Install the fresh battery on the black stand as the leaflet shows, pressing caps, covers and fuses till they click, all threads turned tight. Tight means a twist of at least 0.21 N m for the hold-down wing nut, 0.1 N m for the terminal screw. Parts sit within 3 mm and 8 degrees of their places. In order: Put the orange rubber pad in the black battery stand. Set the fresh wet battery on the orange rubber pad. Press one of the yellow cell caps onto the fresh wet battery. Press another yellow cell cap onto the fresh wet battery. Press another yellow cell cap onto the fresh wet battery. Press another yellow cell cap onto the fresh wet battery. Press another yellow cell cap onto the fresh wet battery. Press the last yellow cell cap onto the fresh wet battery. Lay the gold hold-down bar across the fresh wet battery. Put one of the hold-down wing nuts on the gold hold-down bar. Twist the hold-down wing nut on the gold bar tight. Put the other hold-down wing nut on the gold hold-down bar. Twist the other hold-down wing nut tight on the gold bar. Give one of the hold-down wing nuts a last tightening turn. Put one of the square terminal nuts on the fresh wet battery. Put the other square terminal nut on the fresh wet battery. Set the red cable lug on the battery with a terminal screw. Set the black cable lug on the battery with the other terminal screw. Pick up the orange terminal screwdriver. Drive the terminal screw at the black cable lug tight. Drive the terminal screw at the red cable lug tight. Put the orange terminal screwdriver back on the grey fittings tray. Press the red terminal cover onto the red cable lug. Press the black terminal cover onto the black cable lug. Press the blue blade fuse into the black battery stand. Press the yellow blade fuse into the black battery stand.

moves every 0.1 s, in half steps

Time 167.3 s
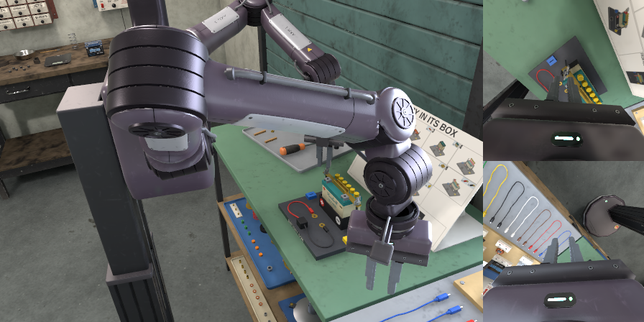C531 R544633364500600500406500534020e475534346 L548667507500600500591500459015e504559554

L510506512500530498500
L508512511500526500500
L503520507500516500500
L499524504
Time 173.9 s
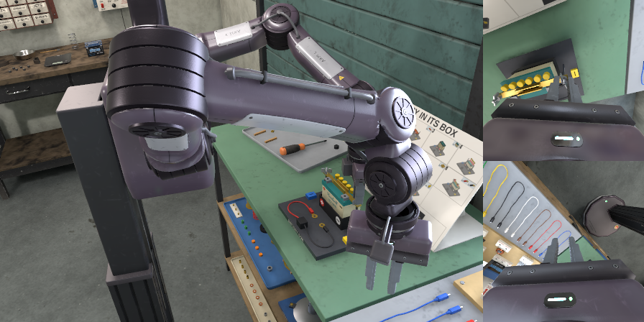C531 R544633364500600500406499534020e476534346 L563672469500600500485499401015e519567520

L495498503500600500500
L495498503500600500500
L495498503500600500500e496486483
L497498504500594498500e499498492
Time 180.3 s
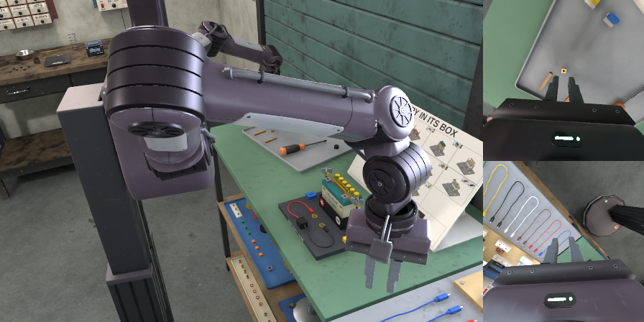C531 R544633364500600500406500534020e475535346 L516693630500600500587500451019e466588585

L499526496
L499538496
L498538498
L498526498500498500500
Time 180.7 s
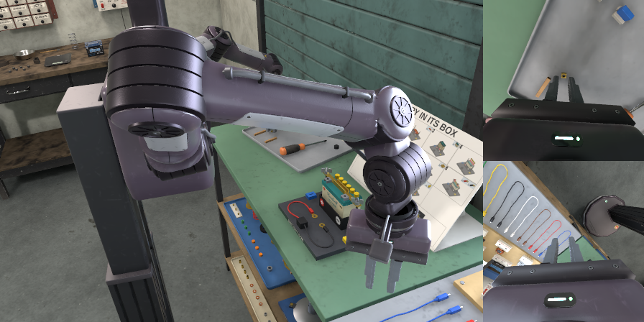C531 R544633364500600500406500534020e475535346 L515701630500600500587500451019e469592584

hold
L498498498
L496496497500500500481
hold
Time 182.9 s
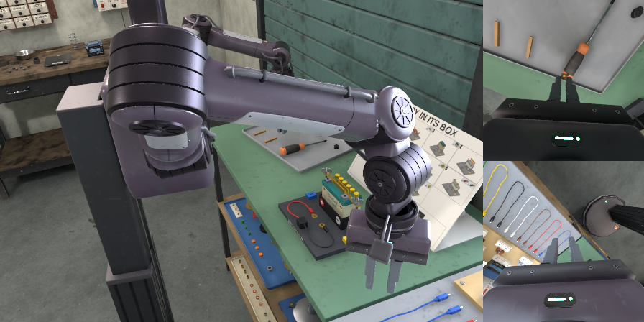C531 R544633364500600500406500534020e476534346 L524680586500600500573500432009e456582587

L517478397498516500500
L517478397498516500500e538486491
L519478398500514500500
L519476398500514500500
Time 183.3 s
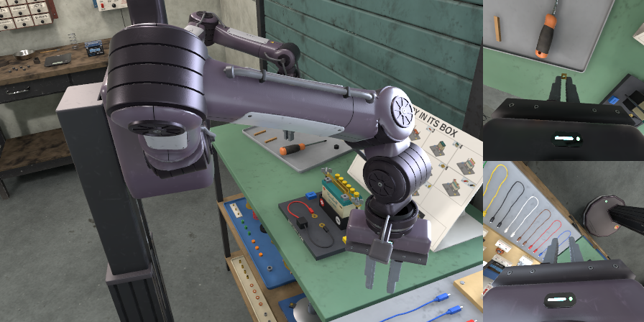C531 R544633364500600500406500534020e476534346 L528675564500600500565500424009e463580586

L517478397500516500500
L516478399498516500500
L516478399498516500500
L516478399500516500500e574474464
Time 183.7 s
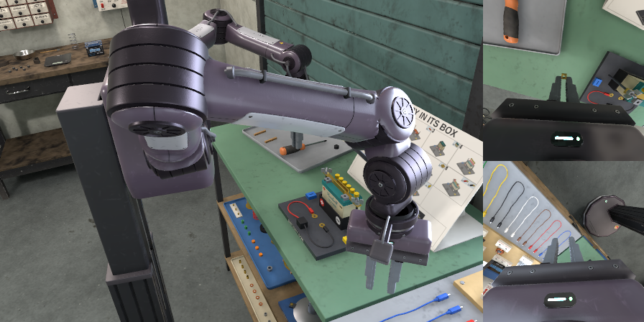C531 R544633364500600500406500534020e476534346 L533671542500600500555500417009e475579582

L517478397500516500500e577462456
L518478400500516500500e576470450
L517480397498516500500e575470440
L516484399498516500500e572470433
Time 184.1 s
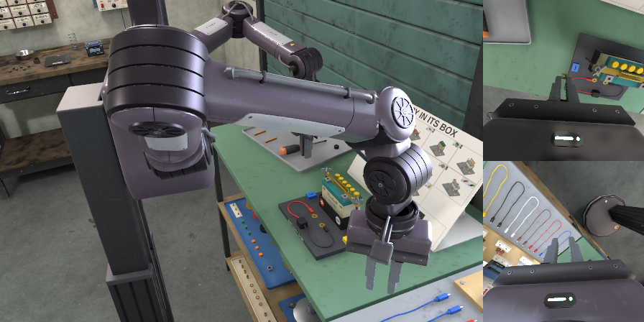C531 R544633364500600500406500534020e476534346 L537666519500600500544500410009e492571571

L516490401500516500500
L515496405500514500500
L513512425498510500500
L507528450498508500500
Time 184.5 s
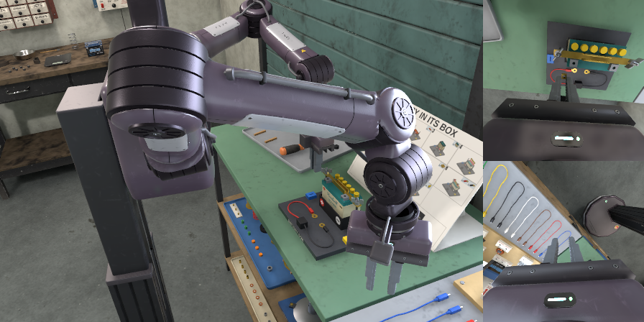C531 R544633363500600500406500534020e475535346 L541666499499600500535501406009e505570557

L501536478
L499536496
L498522502
L498506502
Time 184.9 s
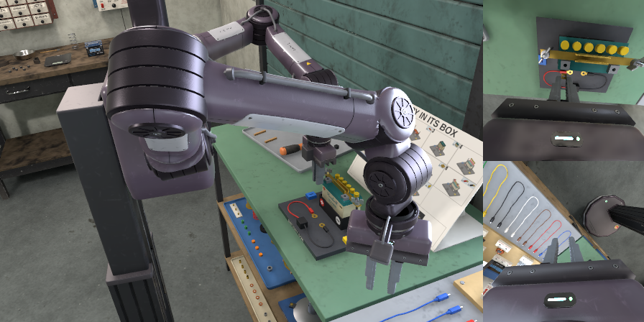C531 R544633364500600500406500534020e475535346 L541673496499600500533500406009e508574554

hold
hold
hold
hold
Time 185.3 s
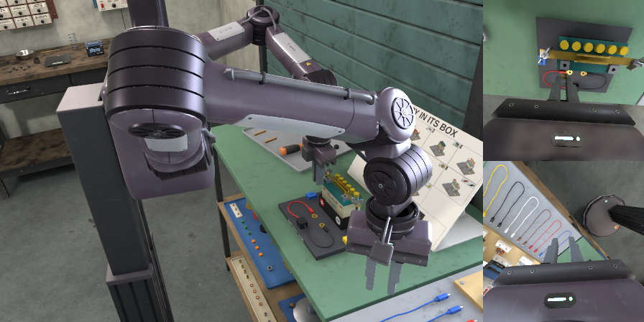C531 R544633363500600500406500534020e475535346 L541673495499600500533500406009e508574554

L497500506
hold
hold
hold
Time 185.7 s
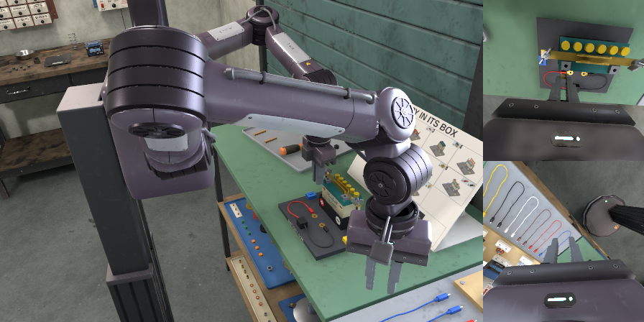C531 R544633364500600500406500534020e475535346 L541673496499600500533500406009e508574554

L504502503
L508506503
L506508503
L502506502
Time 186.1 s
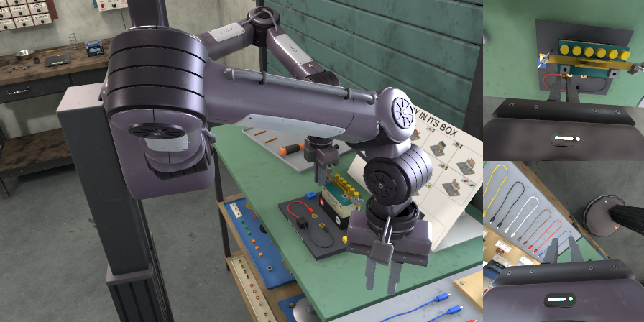C531 R544633364500600500406500534020e475535346 L543675496499600500533500406009e508575554

L503502505
L507500505
L507500505
L505500505
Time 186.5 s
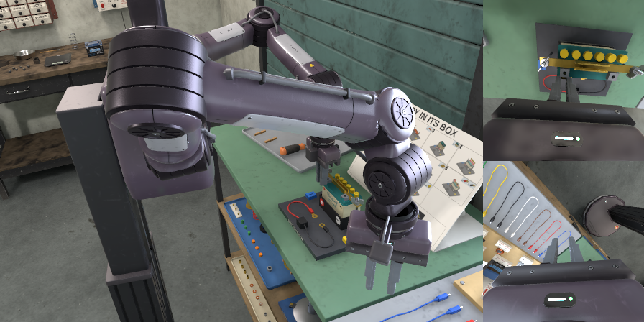C531 R544633364500600500406500534020e476535346 L544675497499600500533500406009e509575554

L503500505
hold
L501500504500500500500
hold
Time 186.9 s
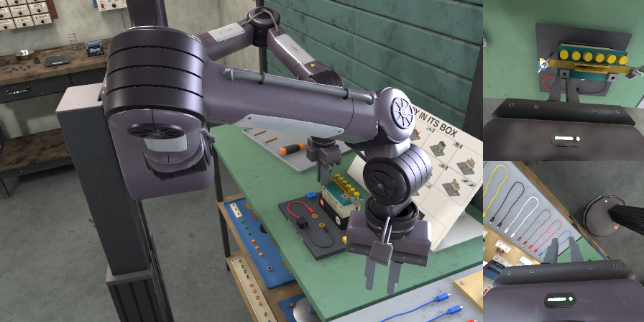C531 R544633364500600500406500534020e476535346 L545675497499600500533500406009e509575553

hold
L499500504
L500500502500500498512
hold
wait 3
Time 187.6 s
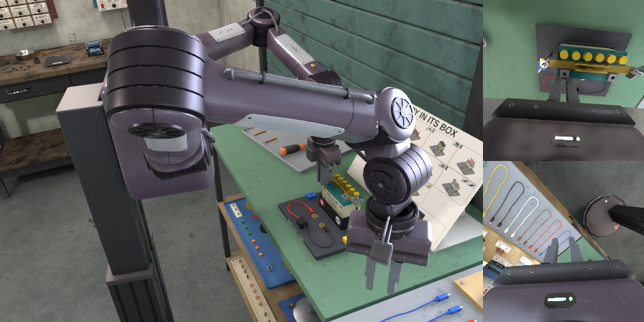C531 R544633364500600500406500534020e476535346 L545675497499600500533500406016e509575553

hold
hold
hold
L496498501
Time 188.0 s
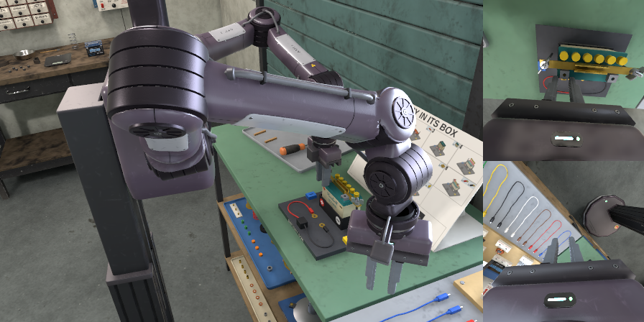C531 R544633364500600500406500534020e475535346 L545675497499600500533500406021e509575553

hold
hold
L488498500502504500500
L480496497505508497500e503490492
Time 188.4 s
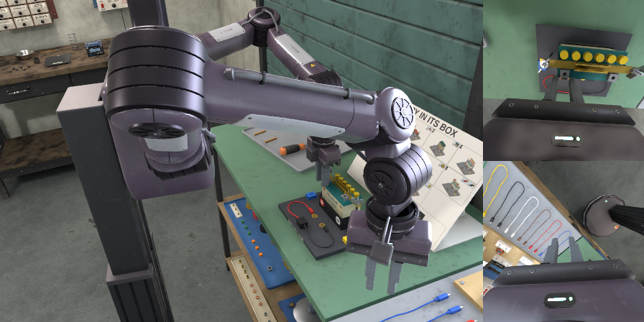C531 R544633364500600500406500534020e475535346 L544675497499600501532501405021e509575553

L484498498509516493500e508486483
L490500501516526490500
L493500503518530486500
L495502503518530486479
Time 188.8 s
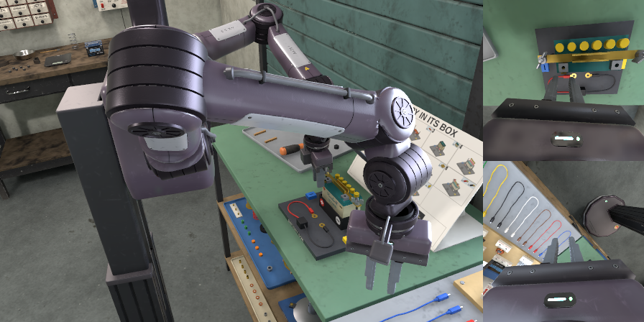C531 R544633364500600500406500534020e475534346 L542675496508599510516509402021e511571549

L495502503516530486500
L495500503514532484500
L495500503512532484500
L496500499512532484500
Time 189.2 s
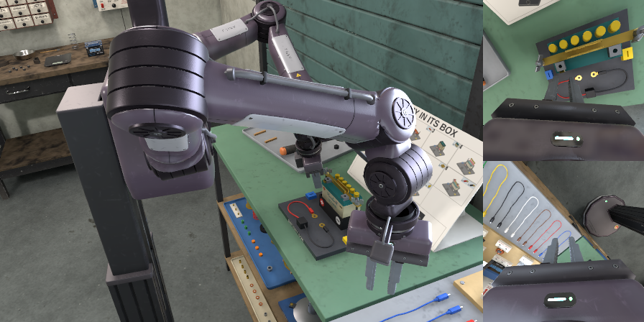C531 R544633364500600500406499534020e476534346 L542675497522596518494520402013e512569545

L498500500512530484500
L498500500510530483500
L498500500511532481500
L498500500508530483500e504494486
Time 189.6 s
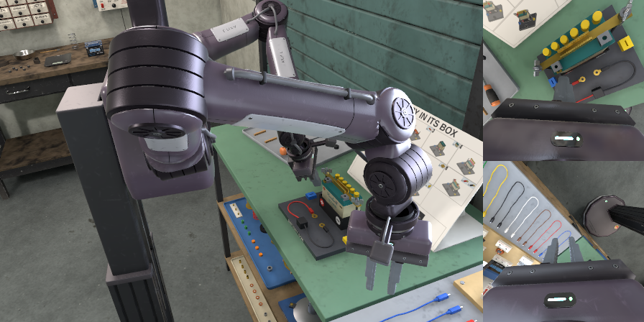C531 R544633363500600500406499534020e476534346 L542676496536591519477529407000e514568542

L502500500506522487500
L508500503503514492500
L509500505501508496500
L509500505500502498500
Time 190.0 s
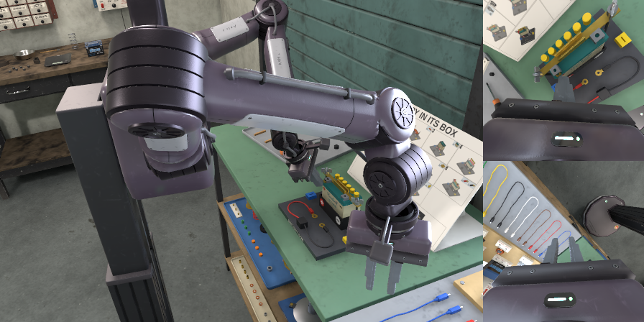C531 R544633364500600500406500534020e476534346 L543676496547587516465535413000e513567542

L509500505
L507500505
hold
hold
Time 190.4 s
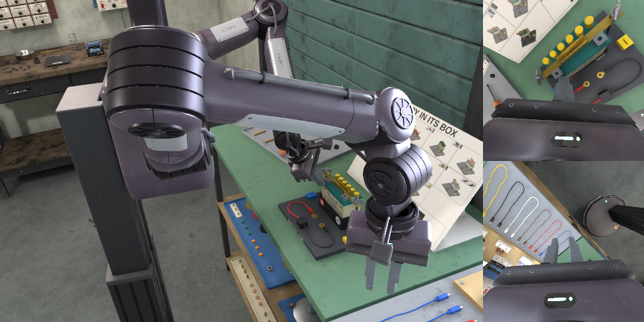C531 R544633363500600500406500534020e476534346 L545676497547587516465535413000e513567543

hold
L490496501
L478490499500496500519
L472476514498486502500
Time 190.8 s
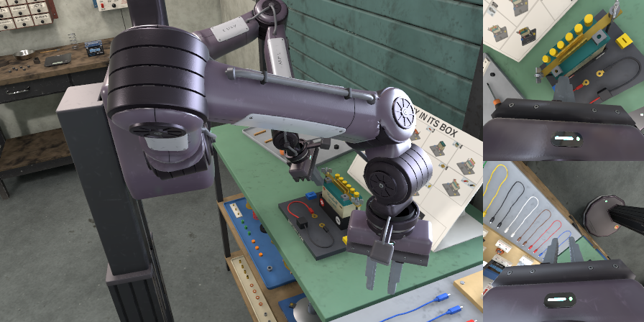C531 R544633364500600500406499534020e476534346 L543675497547587517466535413000e513567542

L475460535497472504500
L475450561495454507500
L474452583495442509500e464456539
L472472599495440507500e460458543
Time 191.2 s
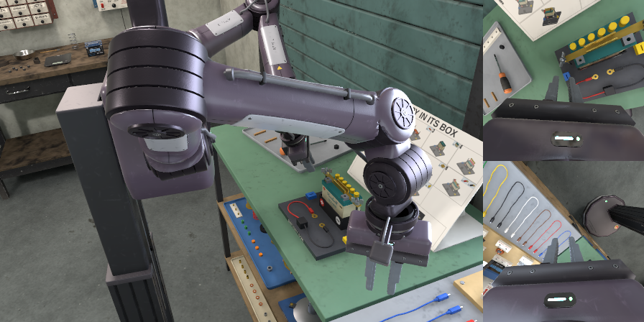C531 R544633364500600501406500534020e476535346 L538666509535590527494531405019e508560549

L469494605493440507500e456484554
L469506607491440507500e450504568
L469512607491442505500e443512571
L467512604491442505500e438518570
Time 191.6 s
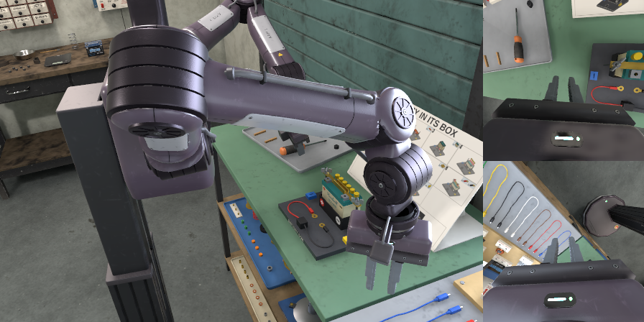C531 R544633364500600500406499534020e476534346 L532666532517593533535526410019e496559564

L467512604491442505500e432530569
L469512603492442503500
L467512602492442501500
L470512601490442499500
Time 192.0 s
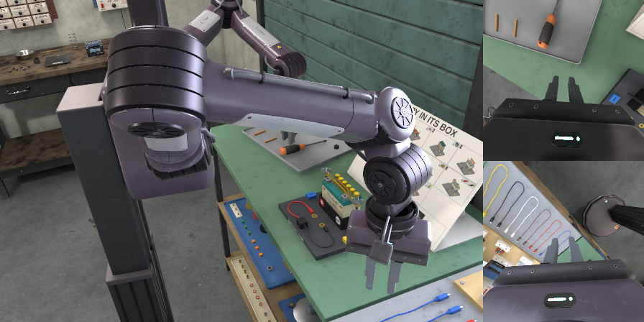C531 R544633364500600500406500534020e475535346 L525669554501595530570521432019e480565578

L472512601490442499500
L472512599490442497500
L472510599490442497500
L472510599492444497500e445534518
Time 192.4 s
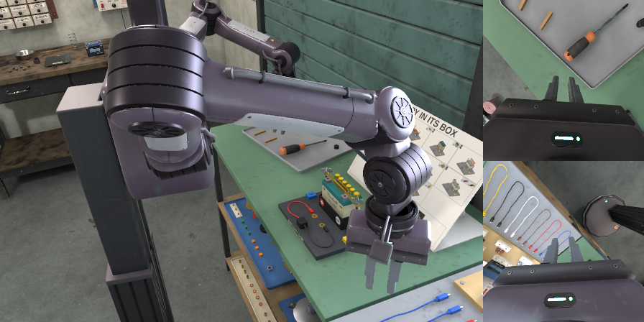C531 R544633364500600500406500534020e476535346 L519672576491598520593515468019e463572585

L474512597493444495500
L474512597493444493500
L476510598493444493500
L476510598495442491500
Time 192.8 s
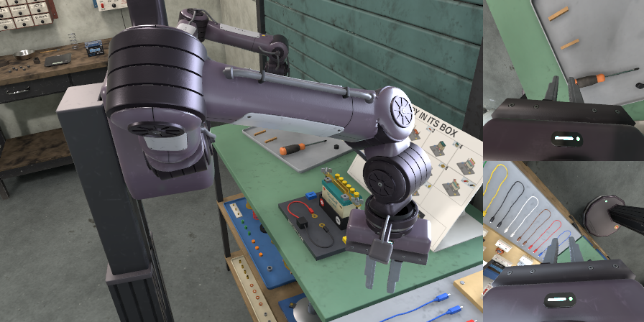C531 R544633364500600500406500534020e476535346 L513675598489599509599510509019e453578587

L476510600495442491500
L476510598495444491500
L478510598497444490500
L478510600499444490500
